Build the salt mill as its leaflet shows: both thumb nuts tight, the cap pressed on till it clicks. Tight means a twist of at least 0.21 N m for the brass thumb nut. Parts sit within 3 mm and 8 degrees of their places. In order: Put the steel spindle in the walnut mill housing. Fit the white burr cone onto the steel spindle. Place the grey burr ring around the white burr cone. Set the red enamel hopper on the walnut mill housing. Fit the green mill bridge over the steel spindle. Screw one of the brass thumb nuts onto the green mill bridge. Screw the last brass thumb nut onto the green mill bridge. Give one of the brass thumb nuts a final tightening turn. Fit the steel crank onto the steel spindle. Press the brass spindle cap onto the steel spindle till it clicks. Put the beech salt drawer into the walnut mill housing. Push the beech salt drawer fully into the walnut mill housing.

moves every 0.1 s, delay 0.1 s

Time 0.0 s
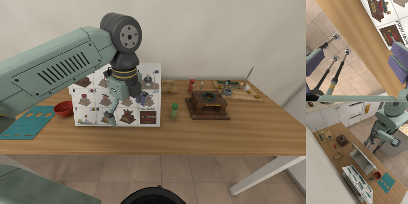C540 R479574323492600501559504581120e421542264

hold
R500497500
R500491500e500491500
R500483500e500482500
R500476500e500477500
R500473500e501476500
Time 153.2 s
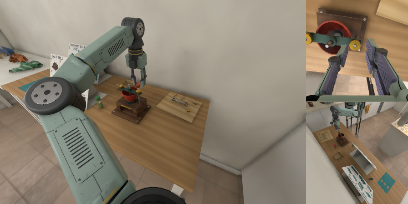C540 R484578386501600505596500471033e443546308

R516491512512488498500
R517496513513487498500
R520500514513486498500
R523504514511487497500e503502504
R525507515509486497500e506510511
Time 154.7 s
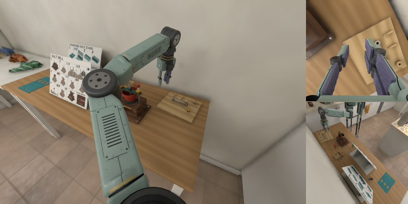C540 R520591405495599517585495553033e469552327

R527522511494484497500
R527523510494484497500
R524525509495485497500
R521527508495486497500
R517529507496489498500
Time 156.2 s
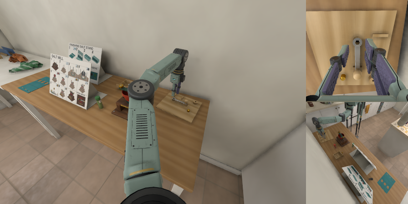C540 R539618412500600500558500582033e490567336

R501521501
R501519500
R500514500
R499509500
R500505500
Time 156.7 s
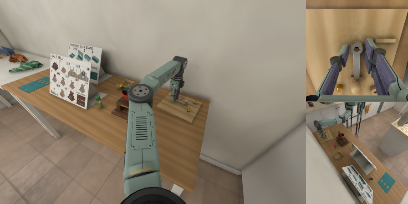C540 R539627412500600500557500582033e489571337

R500502500
hold
R500500500500500500468
hold
hold
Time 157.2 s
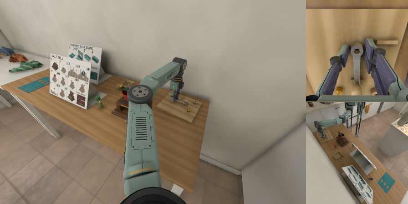C540 R539628412500600500557500582029e489572337

hold
hold
hold
hold
hold
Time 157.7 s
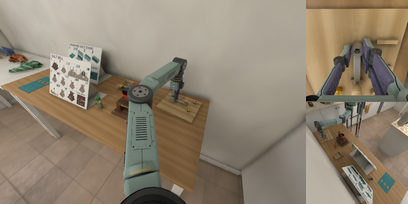C540 R539628412500600500557500582023e489572337

R500493500
R499485500
R497474499
R493466498501499500500
R485461497503499500500
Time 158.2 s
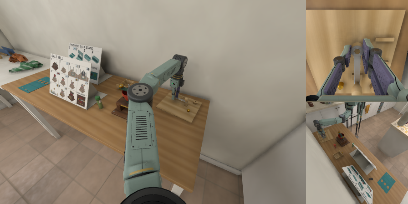C540 R538620412500600500557500582023e488566336

R477461495504499500500
R470462493506498500500
R465464492507498500500
R461465492507498500500
R460466491507498500500
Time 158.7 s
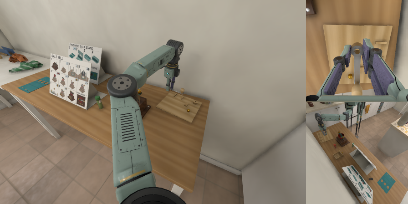C540 R524600409499599512555490583023e470555328

R461468491507498501500
R461467491508498501500
R460467491508498500500
R459468491508497500500
R460471490506497500500e472497477
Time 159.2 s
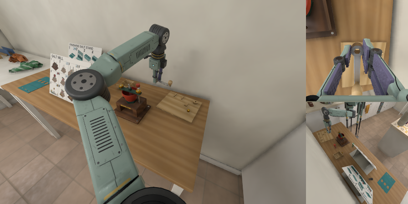C540 R502582404498596527551478583023e452546315

R459473489504498500500e475501480
R459478487499498500500e482498483
R461483486494498500500
R465490486488498499500
R469498486484498498500
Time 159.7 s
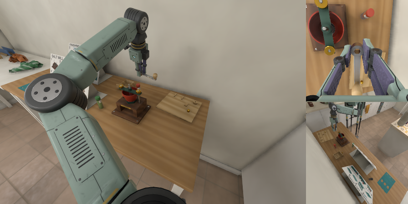C540 R481570397498597526548478585023e443545307

R475507487484498498500
R479512488486498498500e504501504
R485517491489499499500
R490518494493500499500
R495516497496500500500
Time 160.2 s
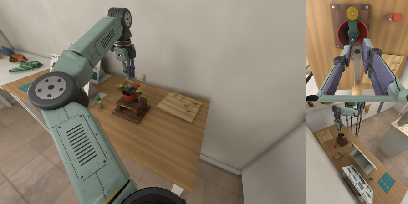C540 R469575391501600502545498589023e444547309

R497511498
R499506499
R500502500
hold
hold
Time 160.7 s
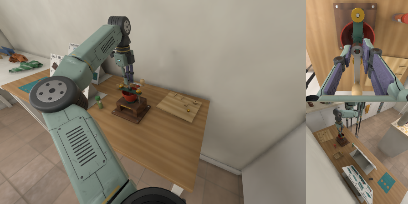C540 R468579390500600499545500589023e443548309

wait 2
R500501500500500499500
R500504500
R500506500
R500507500
R500508500
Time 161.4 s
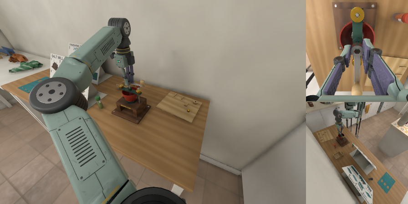C540 R468582390501600500545500589023e442549309

R499508500
R499508500
R500508500
R500508500
R500506500
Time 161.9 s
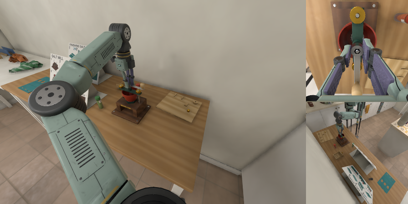C540 R468586390501600500545500589023e441552308

R500504500
R500503500
hold
hold
hold
R500500500500500500515
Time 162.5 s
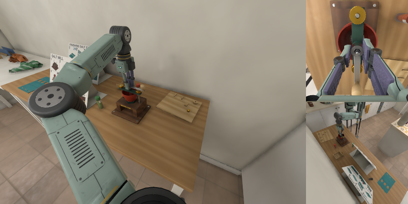C540 R468588391501600500545500589023e441552308

hold
hold
hold
hold
hold
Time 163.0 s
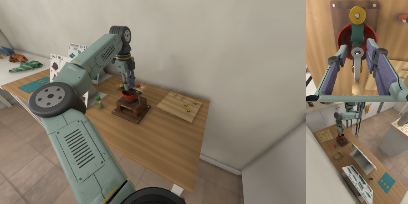C540 R468588391501600500545500589038e441552308

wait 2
R500493500
R501485500
R505477501502501500500
R510473502504502501500
R518474503507505501500
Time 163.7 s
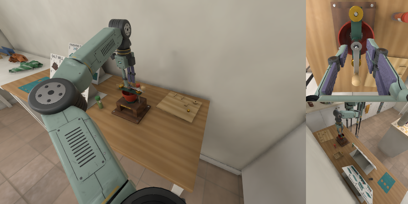C540 R470579391501600502546498589038e443548309

R525478504510507502500
R532486505512508503500
R536493505514509503500
R540500504514511502500
R543505502512511502500
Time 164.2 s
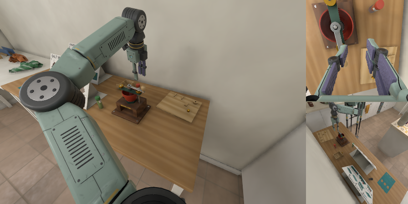C540 R488572393498597525561481577038e443544306

R546510500508512502500
R548514498503513502500
R548518495497514502500
R547521494493514502500
R548524493492515501500e524512525
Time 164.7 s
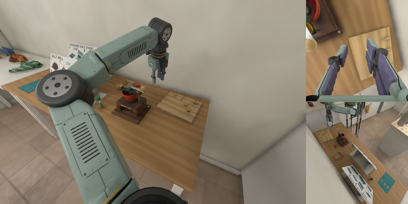C540 R513581391501596527578483560038e451546314

R547524492492514501500e526512524
R546525491492513502500e529513524
R547525491492513502500e531511522
R546527491492513502500e533512521
R546527492492513502500
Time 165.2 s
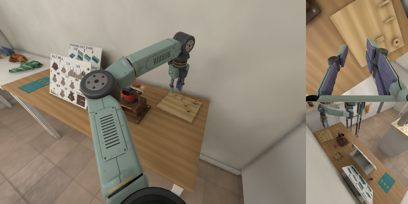C540 R538594387502599512591493540038e467552326

R543530492493512502500
R539532493494511501500
R530532494495509501500
R521530496497506501500
R512525497
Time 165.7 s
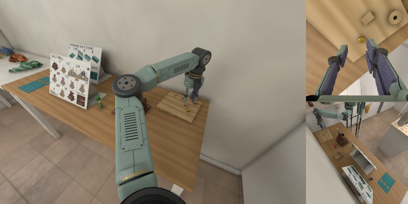C540 R557611383500600500597500523038e482561334

R506516499
R502508499500500499500
hold
hold
hold
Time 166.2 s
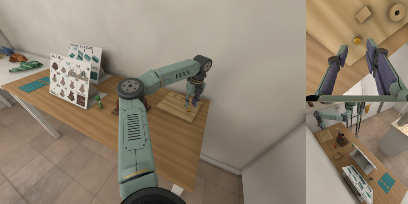C540 R559616383500600500598499522038e482563334

hold
R500507501
R500515502
R500520502499500501500
R500521501
R501519500
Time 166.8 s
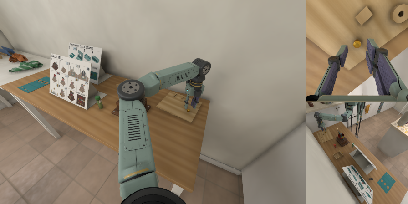C540 R559622383500600499598500522038e483567335

R500515500
R500509500
R499505500
hold
hold
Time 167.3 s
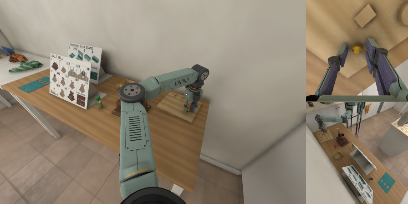C540 R559628383500600499598500522038e482569335

R500500500500500500463
hold
hold
hold
hold
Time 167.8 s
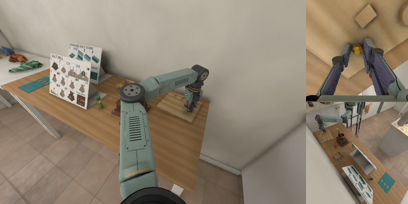C540 R559628383500600499597500522018e482569335

hold
hold
hold
hold
hold
R500493500
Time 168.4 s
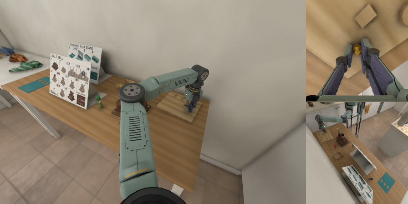C540 R559628383500600499597500522016e482569335

R500485500
R497475501501500500500
R492467501501499500500
R484463503502497499500
R475462504504496499500
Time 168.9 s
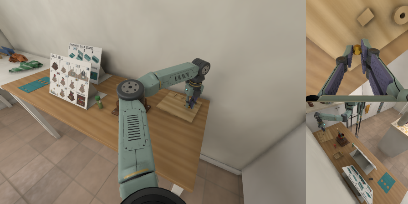C540 R556616384500600501597500523016e480562333

R467465506505495500500
R461467507506494500500e470486486
R459470507506494499500
R458471507507494499500
R458472507507493500500
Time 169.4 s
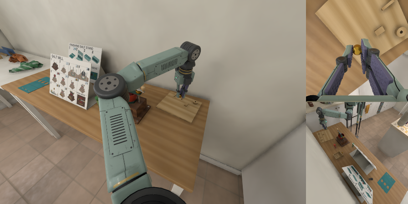C540 R537598387502599512594495533016e464554325

R457471508507493500500
R458472507506494499500
R457471508507493499500
R457472507507493500500
R456473506507493500500
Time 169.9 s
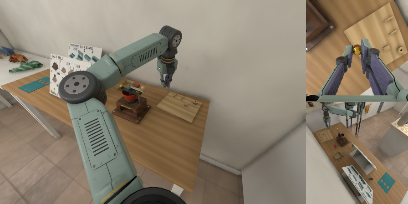C540 R514582391501597525589488543016e450547314

R455475505506493499500
R455478505503493499500
R454482503498493499500
R454487500492493499500
R457494497488493499500
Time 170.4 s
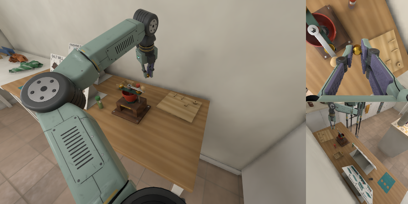C540 R489571394499596529583485554016e443544306

R460500496485494499500
R466507495485495500500
R471513495486496500500
R479518496489497500500
R487519497493498500500
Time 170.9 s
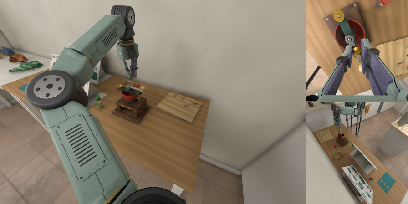C540 R470573391499600503577498564016e446546309

R492516498
R496510499499499500500
R499505500
hold
hold
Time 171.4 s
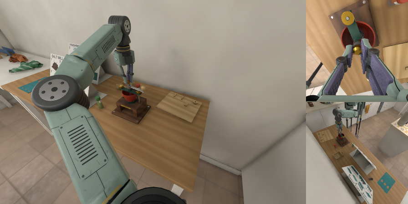C540 R467579391499600498576502566016e444548310

R501500500
hold
R501502500
R501504500
R500505500
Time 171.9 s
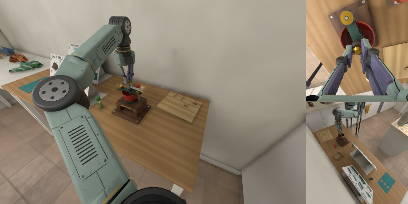C540 R468580391499600498576502565016e444548310

R500506500
R500506500
R500506500
R500506500
R500506500
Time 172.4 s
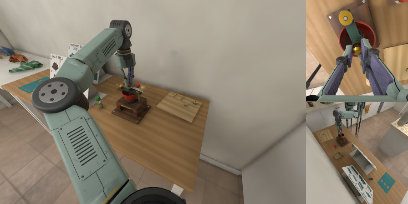C540 R468583391499600499576501565016e443550309

R500505500
R499507500500500500500
hold
R500507501
R500507501
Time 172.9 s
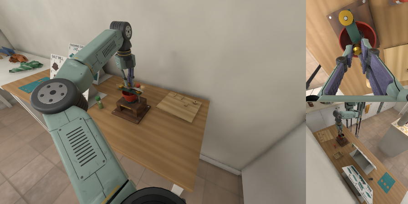C540 R468584391499600499576501565016e443550309

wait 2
R500505501
R500503501
R500501501
R500499501
R500498500
R500497500
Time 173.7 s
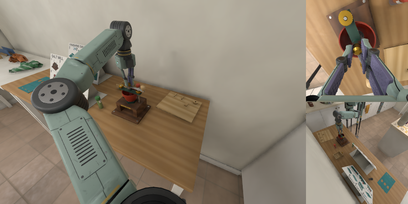C540 R468583391499600499576502565016e443550309

hold
hold
hold
R500500500
R500501500
R500502500
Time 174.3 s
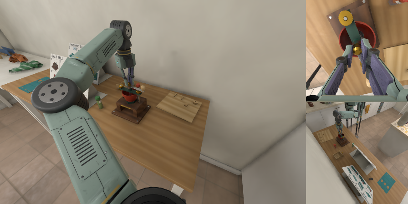C540 R468583391499600499576502565016e443550309

hold
R500501500
R500502500
hold
hold
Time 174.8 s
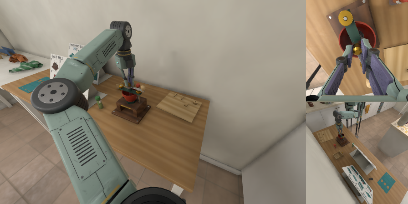C540 R468584391499600499576501565016e443550309

R500502500500500500515
hold
hold
hold
hold
hold
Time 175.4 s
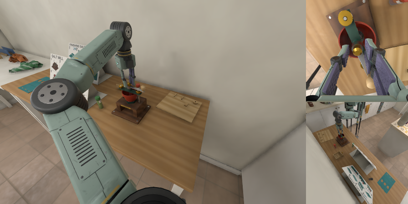C540 R468584391499600499576501565031e443550309

R500496500
R500489500
R500482501501501500500
R499476503502502501500
R499474505504503502540
